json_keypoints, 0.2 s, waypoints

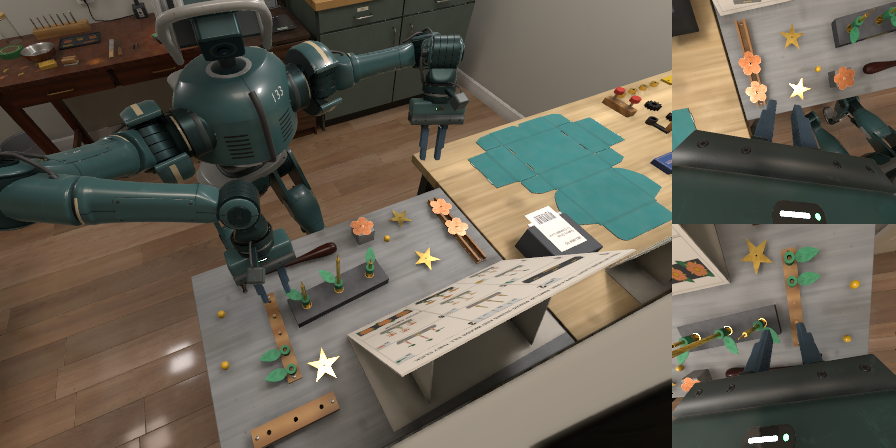R 450 -183 120, 26 -5 -97, -19 -98 0, 34. L 420 273 192, 28 -22 -93, -63 -77 0, 22. Base. Camera 749 -252 694, -49 36 -79, 62 78 -2
{"right": {"points": [418.8, -177.9, 236.1, 454.6, -156.9, 120.4, 444.6, -209.8, 120.2]}, "left": {"points": [386.7, 299.5, 304.5, 406.4, 256.3, 192.2, 433.2, 288.9, 192.3]}, "base": [0.0, 0.0, 0.000]}

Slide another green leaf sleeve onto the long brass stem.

{"right": {"points": [456.8, -178.6, 220.9, 497.6, -177.8, 104.9, 467.9, -222.7, 106.6]}, "left": {"points": [387.1, 299.7, 304.0, 406.6, 256.5, 191.8, 433.4, 289.1, 191.8]}}
